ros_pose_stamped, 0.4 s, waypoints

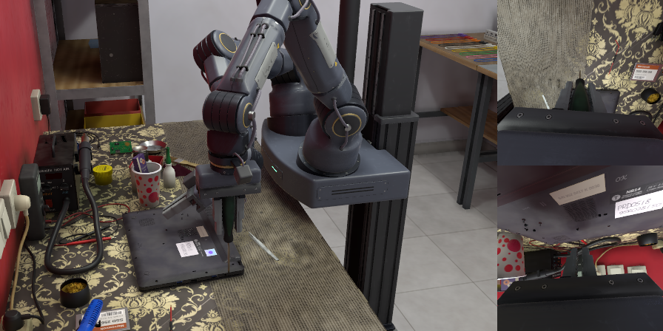R 478 206 74, 79 -16 -60, 20 98 0, 8. L 396 509 194, 0 0 -100, 100 0 0, 26. Base. Camera 588 1452 747, -22 -89 -41, -97 23 1
right_pose: {position: {x: 0.4779, y: 0.2065, z: 0.0737}, orientation: {x: 0.087, y: 0.889, z: -0.046, w: 0.447}}
right_gripper: {position: 0.0076}
left_pose: {position: {x: 0.3964, y: 0.5086, z: 0.1943}, orientation: {x: 0.706, y: 0.708, z: -0.001, w: 0.001}}
left_gripper: {position: 0.0262}
base: {forward: 0.0000, left: 0.0000, turn_left: 0.000}

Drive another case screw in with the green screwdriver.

right_pose: {position: {x: 0.4683, y: 0.2085, z: 0.0706}, orientation: {x: 0.097, y: 0.978, z: -0.020, w: 0.185}}
right_gripper: {position: 0.0088}
left_pose: {position: {x: 0.3965, y: 0.5087, z: 0.1945}, orientation: {x: 0.706, y: 0.708, z: -0.001, w: 0.001}}
left_gripper: {position: 0.0000}
base: {forward: -0.0001, left: 0.0000, turn_left: 0.000}
